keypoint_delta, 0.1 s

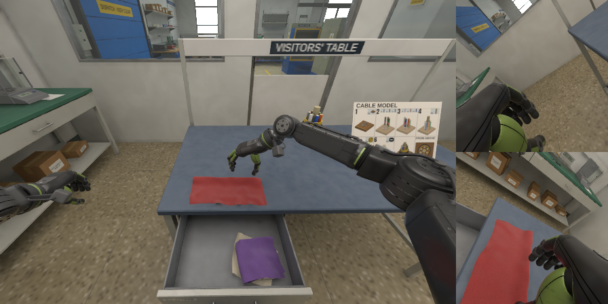R 58 419 462, -8 100 2, -97 -8 25, 64, tips 15 7 124, 21 86 126, 4 87 125, -12 87 122, -27 88 110. L -457 417 345, -5 95 30, 16 30 -94, 25, tips 15 -27 124, 21 -67 125, 4 -67 125, -13 -68 121, -27 -70 109. Base. Head 0 36. Camera 1335, 0 59 81, 100 0 0

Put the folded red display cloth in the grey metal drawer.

R487509505510499503499502497t500500500i500499500m500500500r500500500l500501500 L500500500t500500500m500500500r500501500l500499500 B500500500
